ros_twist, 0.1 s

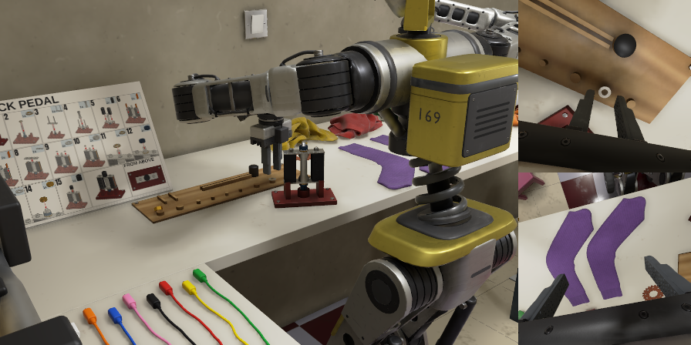R 299 -291 1052, 0 0 -100, 0 100 0, 110. L 436 55 868, 0 0 -100, 24 -97 0, 30. Base. Camera -619 805 1347, 78 -52 -36, -57 -82 -3

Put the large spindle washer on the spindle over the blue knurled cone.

right_twist: {linear: {x: 0.000, y: 0.000, z: 0.000}, angular: {x: 0.00, y: 0.00, z: 0.00}}
right_gripper: {position: 0.110}
left_twist: {linear: {x: 0.001, y: 0.001, z: -0.058}, angular: {x: 0.00, y: 0.00, z: 0.00}}
left_gripper: {position: 0.030}
cmd_vel: {linear: {x: 0.000, y: 0.000}, angular: {z: 0.00}}
